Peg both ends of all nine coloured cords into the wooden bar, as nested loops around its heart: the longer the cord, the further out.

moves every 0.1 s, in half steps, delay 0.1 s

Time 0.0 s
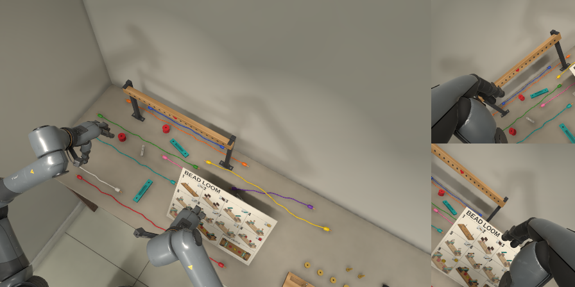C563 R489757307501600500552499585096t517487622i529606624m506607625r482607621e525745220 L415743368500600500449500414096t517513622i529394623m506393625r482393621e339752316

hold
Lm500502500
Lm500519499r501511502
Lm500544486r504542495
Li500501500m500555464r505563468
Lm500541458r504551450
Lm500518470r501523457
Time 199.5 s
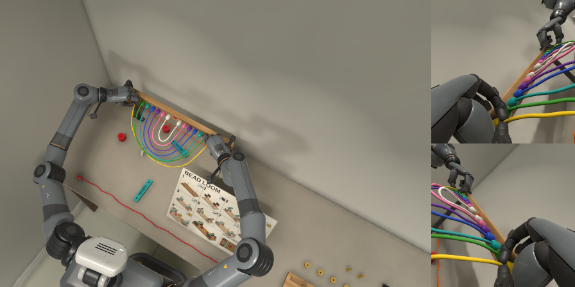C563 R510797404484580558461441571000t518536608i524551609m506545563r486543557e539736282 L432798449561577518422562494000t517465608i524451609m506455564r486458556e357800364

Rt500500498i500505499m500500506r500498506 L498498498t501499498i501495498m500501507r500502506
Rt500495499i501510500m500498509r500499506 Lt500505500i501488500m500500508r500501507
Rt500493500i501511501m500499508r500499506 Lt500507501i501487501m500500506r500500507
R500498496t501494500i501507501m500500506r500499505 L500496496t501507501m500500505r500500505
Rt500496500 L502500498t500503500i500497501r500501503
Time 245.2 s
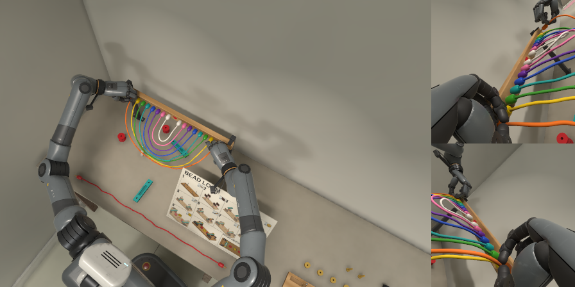C563 R514794395482576562464436568000t517536608i524552610m506544571r487540563e537739271 L426797452541590516410543492000t517466610i524451609m506462599r486457556e362796367

R498500500
L500506498m500501502
hold
L500506500
Lt501497498i501495499m500500487r500502508
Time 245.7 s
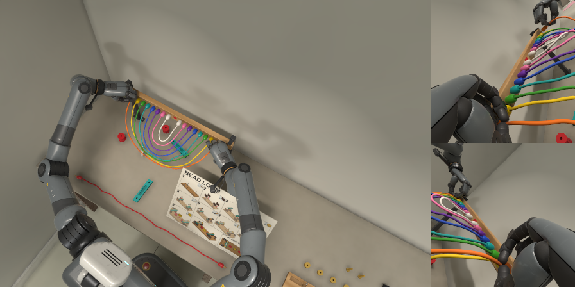C563 R513794395482576562464436568000t517536608i524552610m506544571r487540563e537739271 L425797452541590516410543492000t517464609i524450609m506462599r486457556e361796367

Lt500502498i501488499m500491473
Lt500507499i501485499m500490473
Lt500509499i501490500m500495491r500501504
R502498498 L502498498t500505500i500497501m500500501
Lt500501500i500501500m500502503
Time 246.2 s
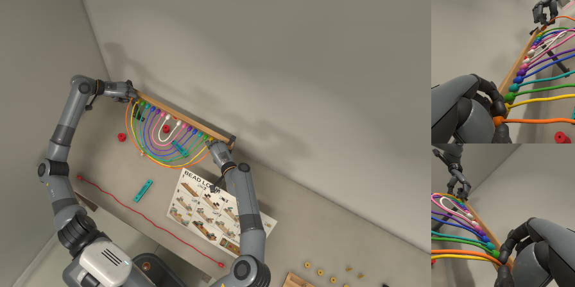C563 R513794396482576562464436568000t517536608i524552610m506544571r487540563e537739271 L425798452541590515410542492008t517469607i526436608m506454572r487459565e361796366

Li500502500
hold
L500500500
R502500498 L502500500
L500498500
L496492498
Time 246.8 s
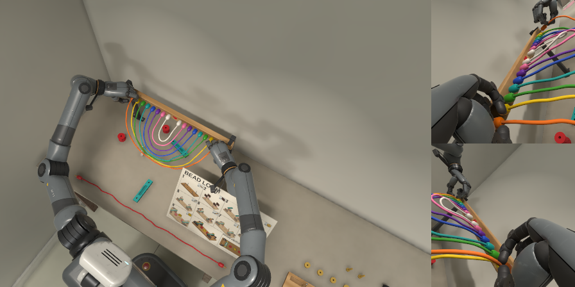C563 R513794395482576562464436568000t517536608i524552610m506544571r487540563e537739271 L425797452541590515410542492007t517470607i525437609m506456575r487460566e361796367

R500498498 L492486497
R499490490500500498500 L487482493502502498500
R497484484502502496500 L485476491504502496500
R497484482502502494500 L485472487507504491500
R497488486499502490500 L485474483513508489500
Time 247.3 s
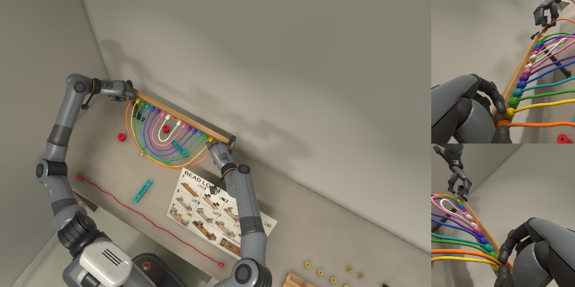C563 R513792393484576563463437568000t517536608i524552610m506544571r487540563e538737268 L422793451543589517411545494007t517470607i525437609m506456575r487460566e360796366

R496500500499502488500 L487482485513508487500e487514487
R493510511499500488500 L489488489511508487500
R495516516497500492500 L494496494509506491500
R497514516498500494500 L500498496506504494500
R501510510
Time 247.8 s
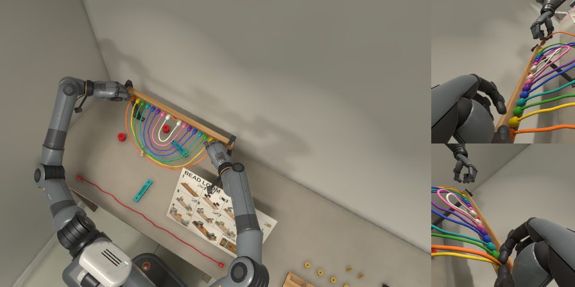C563 R512793394492578562458441569000t517536608i524552610m506544571r487540563e535735269 L420789448553581523416554505007t517470607i525437609m506456575r487460566e358799363

R502502502 L502498498
hold
hold
hold
hold
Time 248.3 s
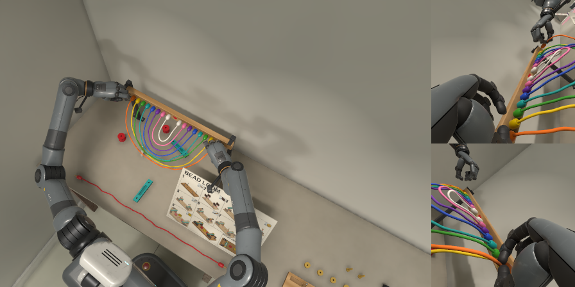C563 R513794395492578562457442569000t517536608i524552610m506544571r487540563e534735271 L420788447554581523416555505007t517470607i525437609m506456575r487460566e358800363

hold
hold
hold
L498500500
hold
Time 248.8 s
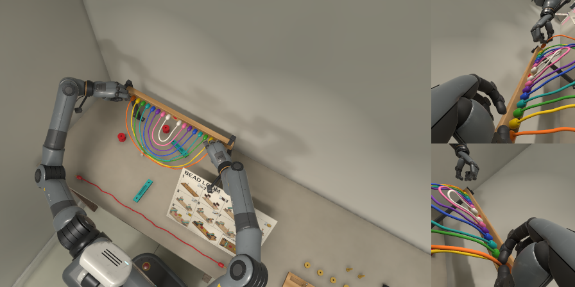C563 R512794395492578561457442569000t517536608i524552610m506544571r487540563e534735271 L420788447554581523416555505007t517470607i525437609m506456575r487460566e358800363

hold
hold
hold
hold
hold
hold
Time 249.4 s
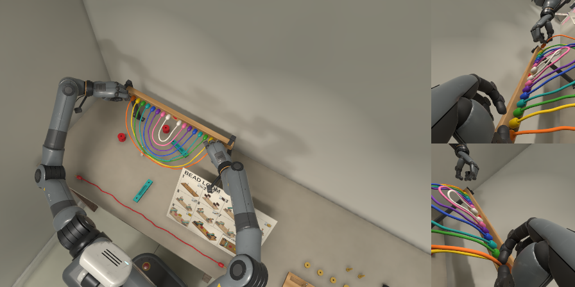C563 R512794395492578561457442569000t517536608i524552610m506544571r487540563e534735271 L420788447554581523416555505007t517470607i525437609m506456575r487460566e358800363

R502504500
R504510502502500500500
R506512506
R510514505502500500500
R506508506
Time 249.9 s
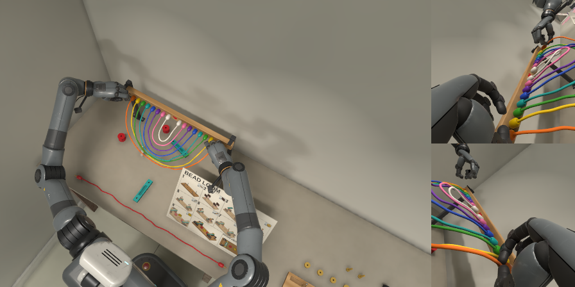C563 R514796396493578562457441569000t517536608i524552610m506544571r487540563e535737271 L420788447554581523416555505007t517470607i525437609m506456575r487460566e358800363

R505502508
R503498508
R503498508
R507498510
R507500512
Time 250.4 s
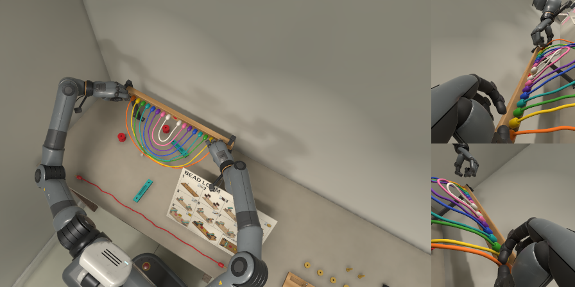C563 R515797398493578563457441568000t517536608i524552610m506544571r487540563e535739273 L420789447554581523416555505007t517470607i525437609m506456575r487460566e358800363

R507500512
R509502511
hold
hold
hold
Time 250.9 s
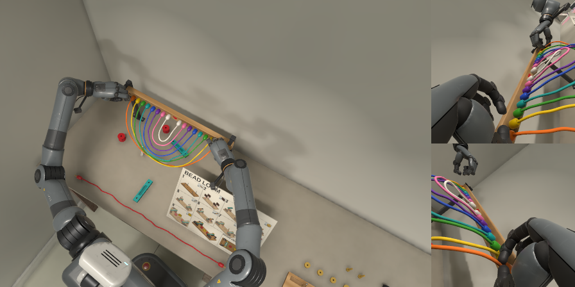C563 R516797400492578563457441568000t517536608i524552610m506544571r487540563e534739275 L420788447554581523416555505007t517470607i525437609m506456575r487460566e358800363

R509502509
R513502515
R518504521
R520506523
R517506519
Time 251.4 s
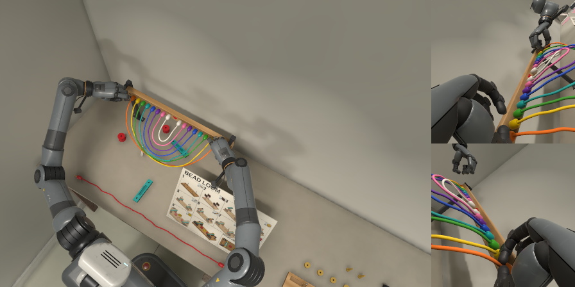C563 R516797401492578563457441568000t517535608i524551609m506544571r487540563e534740276 L420788447554581523416555505007t517470607i525437609m506456575r487460566e358800363

R519506519
hold
hold
hold
R517506517
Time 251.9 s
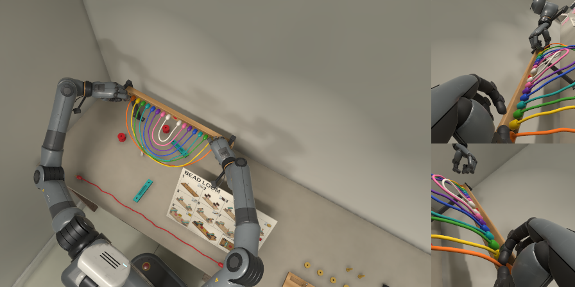C563 R516797401492578563457441568000t517534608i524551609m506544571r487540563e533740277 L419788446554581523416555506007t517470607i525437609m506456575r487460566e358800363

R508504505
R502500496 L507506508
R500500494
hold
hold
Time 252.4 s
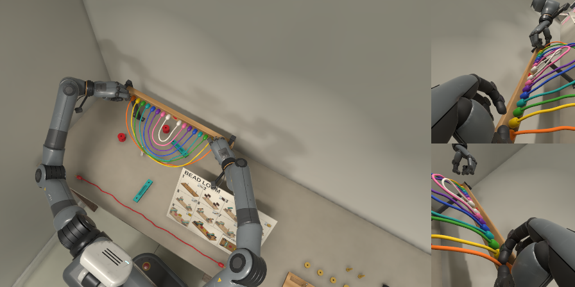C563 R516797401493578563457441568000t517536608i524552609m506544571r487540563e534739275 L420789448554581523416554505007t517470607i525437609m506456575r487460566e358800363

hold
Ri500495497
hold
Rt500502498i500499498m500500501r500500501
Rt500498499i501506499m500500503r500500502
R500498498t500494500i501510499m500500504r500500503
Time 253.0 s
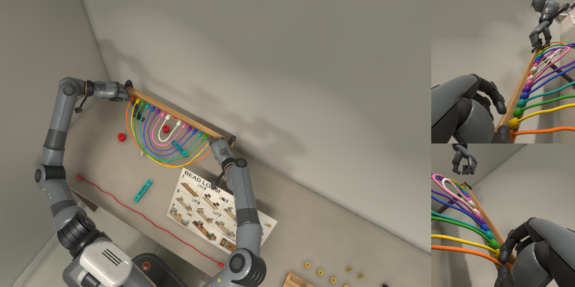C563 R516797400493578563457441568000t517536608i524553609m506544571r487540564e534739275 L420789448554581523416555505007t517470607i525437609m506456575r487460566e358800363

Ri501510500r500500503
R500498500i501506500
Rt500498500
hold
hold
hold
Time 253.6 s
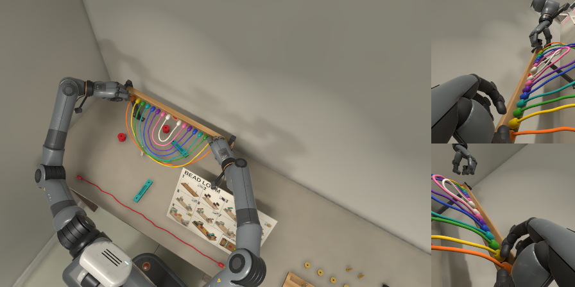C563 R516796400493578563457441568007t517530608i525563608m506544575r487540567e534739275 L420789447554581523416555505007t517470607i525437609m506456575r487460566e358800363

R500496498
R502492494 L498500500
R505486490500502500500 L496502500500498502500
R505484486500508500500 L492510499502492504500
R500484480498512502500 L484518499504488506500
R496484474498518506500 L474530500505480508500
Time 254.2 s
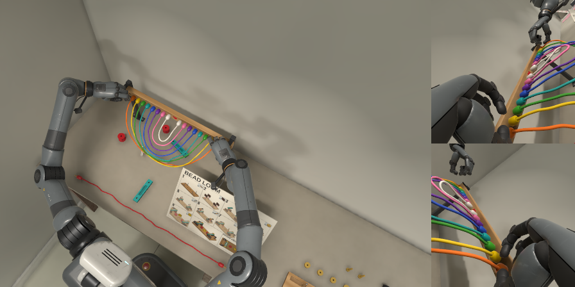C563 R517794399494578563458441569007t517530608i525563608m506544575r487540567e534737273 L419789448553581524416554504007t517470607i525437609m506456575r487460566e357801362

R490490471499526508500 L468542500507472510500
R488494469497530508500 L464552501507468512500
R486494469495530508500 L464558501507468513500
R486494469493532509500 L464562499509466513500
R485494467491532509500 L466564499509466511500e465522442
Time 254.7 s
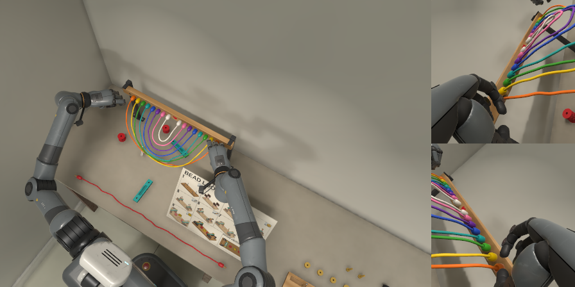C563 R515791390503579561481441578007t517530608i525563608m506544575r487540567e540738263 L410802449536584541412545484007t517470607i525437609m506456575r487460566e348808350

R483494463489532509500 L466564499507466512500e470516446
R483492461489532509500 L468566498505464512500
R483494459487532509500 L472566496505464512500
R485494457485534509500 L476564496507466512500
R484496455481534510500 L478562496505466512500
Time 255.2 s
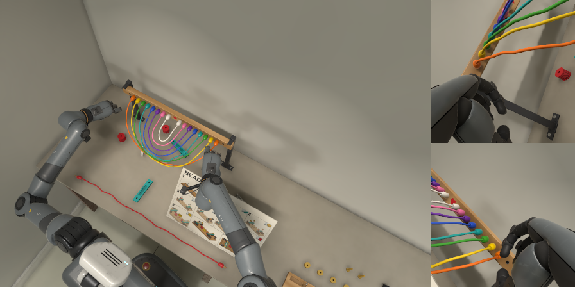C563 R511790380513585550511448585007t517530608i525563608m506544575r487540567e540735259 L400820449510584554418537457007t517470607i525437609m506456575r487460566e341814336

R484496453481532508500 L477556494505466512500
R484498449480530506500 L477552492505466510500
R484504443480530506500 L479546490503468510500
R485508439478532504500 L479540488501468510500
R487514435478532500500 L477536484499468510500
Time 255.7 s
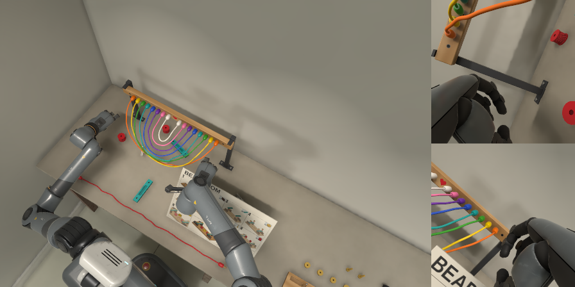C563 R507790365519594530541465584007t517530608i525563608m506544575r487540567e535728258 L393835447485582556432532434007t517470607i525437609m506456575r487460566e345826327

R488524429480532498500 L474534478499468510500
R494534424480532498500e477480508 L474532472499468510500
R498546426480532498500 L471526466497466512500
R502556426480532496500 L471524460495466512500
R508568427480528496500 L473524456495466510500
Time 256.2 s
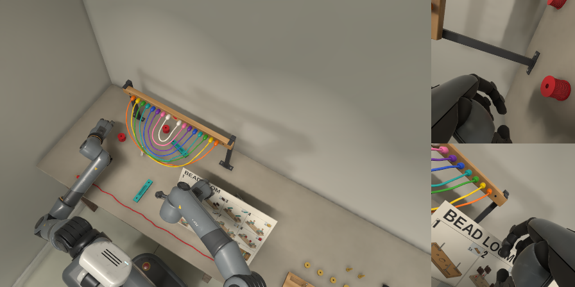C563 R505797344525597506565479573007t517530608i525563608m506544575r487540567e530723260 L385844440461580546453526416007t517470607i525437609m506456575r487460566e354837321

R515576429482526497500 L472522452497468508500
R521580430486524497500 L472520446497470508500
R523580434488520497500 L473518440495472508500
R525582436490518499500 L473518434494474506500
R529582436492516499500e511526517 L474516430494476504500
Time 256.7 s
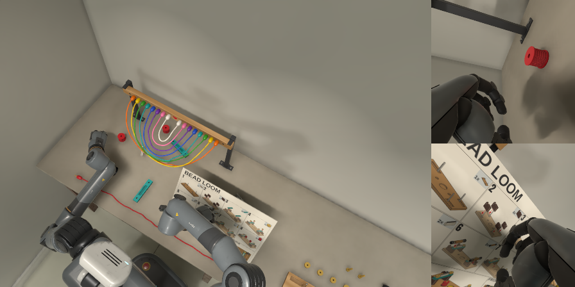C563 R509818324527595485580486558007t517530608i525563608m506544575r487540567e531727266 L376850425444578529478519404007t517470607i525437609m506456575r487460566e358842312

R531582433494512498500 L474516426494478502500
R533580433494510498500 L474514422494480502500
R535576433496508498500 L476512418494482502500e497492436
R537574433498506498500 L477510415494482500500e497488434
R533566439 L478506423494484498500
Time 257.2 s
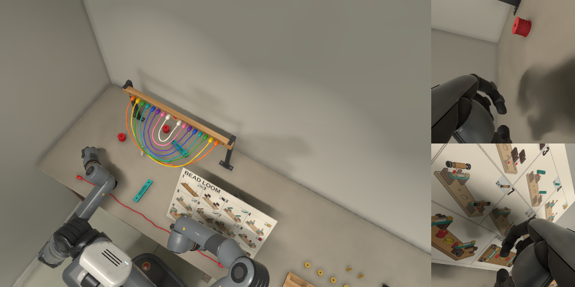C563 R517838308526594477586488550007t517530608i525563608m506544575r487540567e536736269 L370854406438577515495515401007t517470607i525437609m506456575r487460566e359843296

R528556450498502500500 L483504435494488498500
R521538464 L488502453496492498500
R514524477 L494502470498494500500
R507510489 L497502486
hold
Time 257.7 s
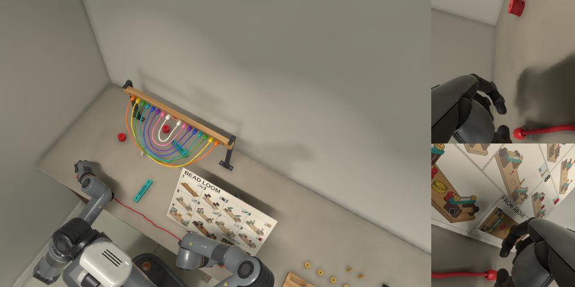C563 R525853294525594475587489548007t517530608i525563608m506544575r487540567e540743269 L365855388438578505507511401007t517470607i525437609m506456575r487460566e360840282

L498500500
R498500500
R498502500
R500510498 L500506496
R500518496 L497514492
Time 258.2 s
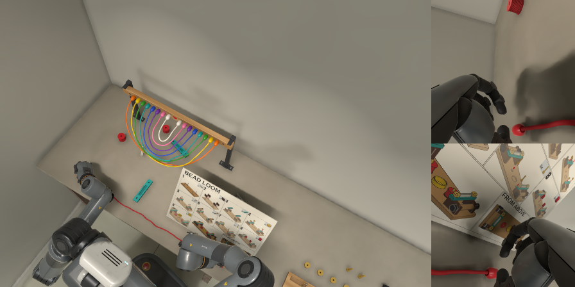C563 R525854293526593475587489548007t517530608i525563608m506544575r487540567e540743270 L365855387438578504508511401007t517470607i525437609m506456575r487460566e360839282

R498528494500498500500 L495522490
R498534494500496498500 L495526490500500498500
R500532496 L497526492e489488489
R500524498 L500524496e482486499
R500516500 L500516498
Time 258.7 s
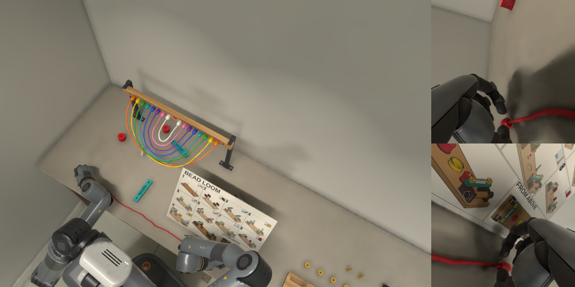C563 R525862292527593476586488549007t517530608i525563608m506544575r487540567e540749275 L364861384438579504508511401007t517470607i525437609m506456575r487460566e359837278

R500510500 L498510500
hold
Ri500499500
Li500500501
hold
Rt501502501i500498501 Lt500499500i500502501
Rt501504501i500496501 Lt500496500i499504500
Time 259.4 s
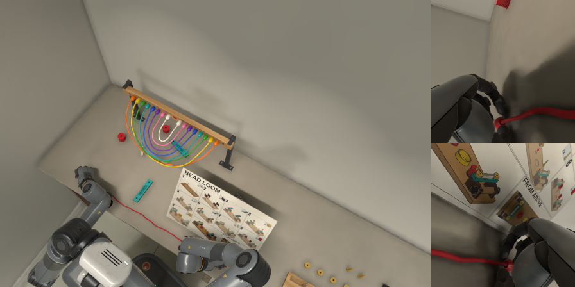C563 R525864292527593476586488549006t517530607i525562608m506544575r487540567e540751276 L364863384438579504508511401007t517470607i525438608m506456575r487460566e358836278

Ri499495500
Rt500503500i499495500 Lt500496500i499504500
Rt500503500i500495500 Lt500497500i499504501
Ri500495500
Rt500503500i499495500 Lt500497500i499504501
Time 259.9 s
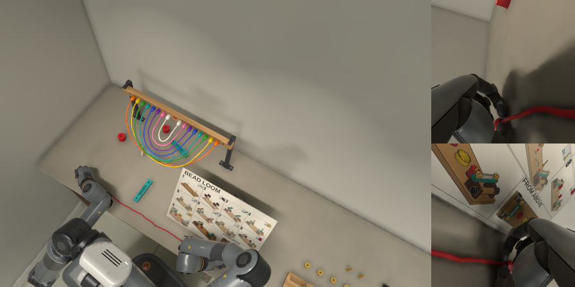C563 R525864292527593476586488549000t517535608i525555608m506544575r487540567e540751276 L364863384438579504508511401000t517465608i525443609m506456575r487460566e358836278

Rt500504500 Lt500496500i499505500
Ri499496500
Rt500502500i499495500 L500504500498500500500t500496500i499505500
Rt501503498i500497498r500500499 Lt500500499
Rt501509495i499492495m500500497r500500497 Lt500499499i500501499
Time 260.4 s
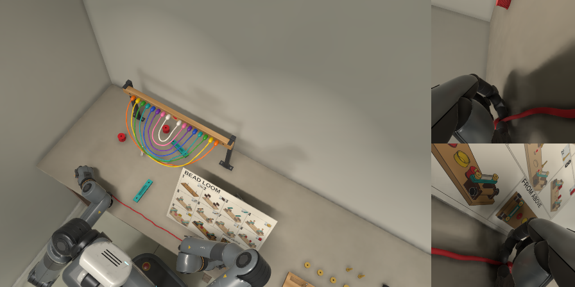C563 R525864293527593476586488549000t517536609i524553609m506544575r487540567e540751276 L364863385439579504508511401000t517463608i525446610m506456575r487460566e358837278

Rt502515492i499488492 Lt501493496i499506496m500500499r500500499
Rt502515492i499487492m500500497r500500497 Lt502487494i499510493m500500497r500500497
Rm500500497r500500497 Lt503484492i499513491
Rm500500497r500500497 Li499513492m500500497r500500497
Rm500500497r500500497 Lm500500497r500500497
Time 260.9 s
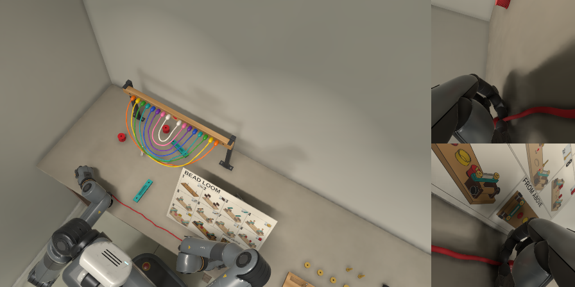C563 R525864292527593476586488549000t518538607i524551608m506544570r487540562e540752276 L364863385438579504508511401000t517462607i524448608m506456572r487460564e358837278

Rm500500497r500500497 Lm500500497r500500497
Rm500500497 Lm500500497r500500497
Rm500500497r500501498 Lm500500497r500500497
Rm500500497r500501498 Lm500500497
Lm500500497r500499498
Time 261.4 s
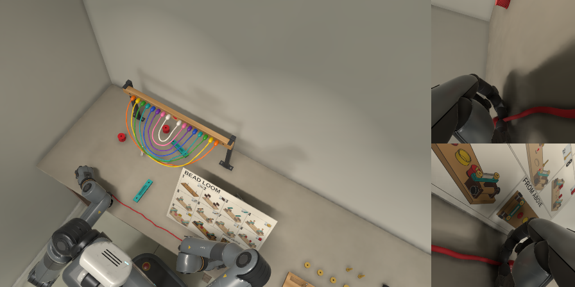C563 R525864292527593476586488549000t518538607i524551608m506544566r487541558e540752276 L364863385438579504508511401000t517461607i524448608m506456567r487460559e358837278

Rm500501498r500501499 L500502498m500500497
R500492500 L502496500r500499499
R500482502r500501499 L502488502m500499498r500499499
R503470508t501510495i499492495r500501499 L504476506t502488493i499511493r500499499
R503464510t501506498i500495498 L507472508t501492496i499507496r500499499
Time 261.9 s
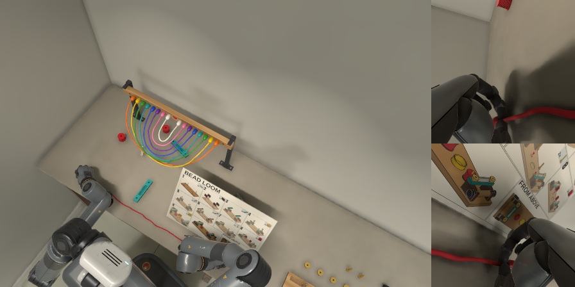C563 R525862292527593476586488549000t518538607i524551608m506545563r487542557e540750275 L364862385438579504508511401000t517462608i524448608m506456564r487458557e358837279

R501466510 L509472509t501494497i500506497r500499499
R501472512t501506497 L507478508
R501484508t501507497 L504488504
hold
hold
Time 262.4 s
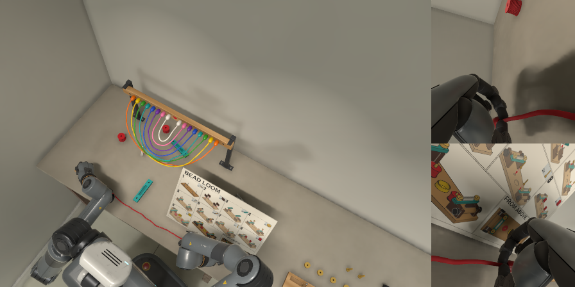C563 R525854295527593476586488549000t517537608i524551608m506545563r486543556e540743271 L366856386438579503508510401000t517462608i524448609m506455563r486457556e358839283

hold
R490502505500496502500 L495500508498502500500
R479506514502492504500 L489500517498504498500
R460508525504486506500 L484502529496510494500
R442506535505480510500 L477502540491514493500
R427502544507474512500 L474496548489518493500t501493496
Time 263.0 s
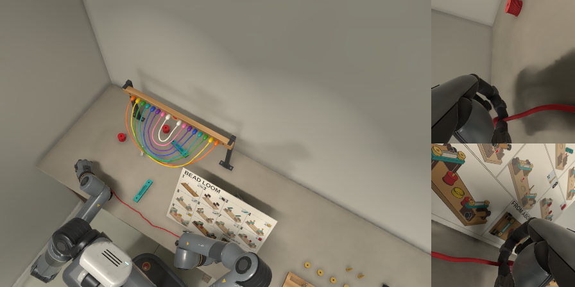C563 R520855298526594479583489554000t517537608i524551609m506545563r486543556e538744274 L364856390440580504504508400000t517462608i524448609m506455563r486457556e357839285

R418496549509470511500 L474492552489520491500
R414486551511468513500 L478492548491522489500t501491495i499508495e471484538
R414476551513468513500 L481488544491522489500t502490495i500509495
R418466551513470513500t501508496i499493496 L487482535493522488500t502488494i499510494
R422460552513472513500t501510495i499492495 L494478533495522486500t502487493i499511493
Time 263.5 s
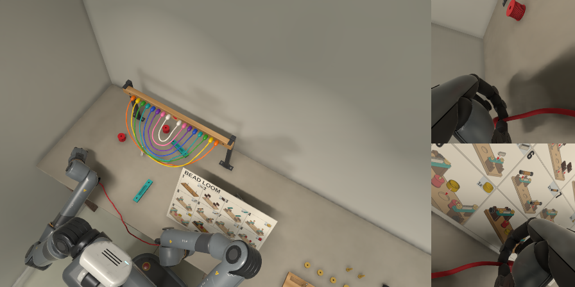C563 R498853312519598493566492574000t517537608i524551609m506545563r486543556e532744282 L358855403448585506486498401000t517462608i524448609m506455563r486457556e350836296

R426456556515472511500t501511494i499491494 L498476528495522486500t502486492i499513491
R430452558517474511500t502513493i499489493 L500474524495522486500
R434450559517474511500t501511494i499490494 L504472520497522486500
R439448561517474509500t502512493i499490493 L507470517499522486500
R443446565517476507500t502514492i499488492 L511468515499522486500
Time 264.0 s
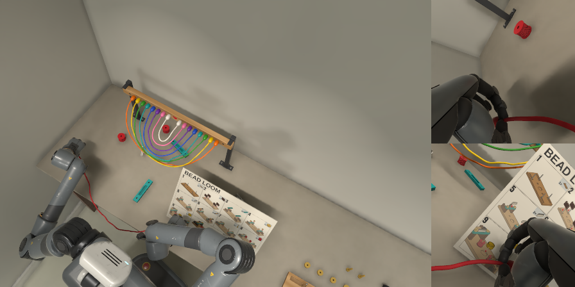C563 R477840328509599511546486588000t517538608i524551608m506545563r486543556e527739283 L358848411462592512464497407000t517462608i524449609m506455563r486457556e345832302

R447444568517476507500 L515466515499522486500t502487493i499511493
R453442572517476509500 L519464513499524484500t502489494i499510494
R462442575519476507500e495486492 L521462512501524484500t501493497i499506497
R470442579518476505500 L525458512501524484500t501492496i499506496
R476442580518476505500 L529456512503524482500t501493496
